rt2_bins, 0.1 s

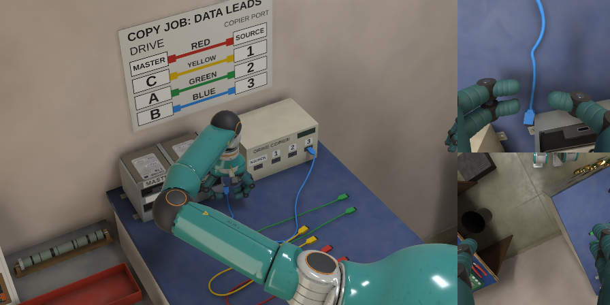R 334 -163 324, 0 0 -100, 0 100 0, 126, tips 0 -75 146, 12 74 147, -12 74 147. L 519 392 32, 0 1 -100, -14 99 1, 27, tips 0 22 130, 12 -21 131, -12 -21 131. Base. Camera -852 406 1290, 78 -1 -63, -4 -100 -4

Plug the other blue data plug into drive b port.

0 128 128 128 128 128 128 0 128 128 128 128 128 128 128 128 128 128 128 125 127 130 126 205 128 126 128 128 129 128 128 128 128 128 128 128
